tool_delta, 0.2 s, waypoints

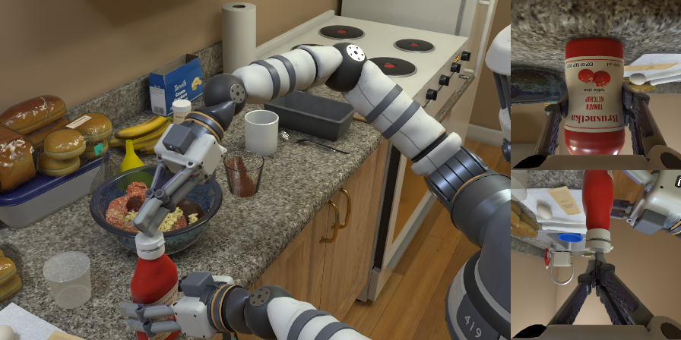R -149 452 610, -46 49 -74, 85 0 -52, 0. L -155 607 613, -78 39 49, -53 0 -85, 68. Camera 685, 0 52 86, 100 -1 0

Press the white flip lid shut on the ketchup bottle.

R509501504500500500501 L499500500500500500495
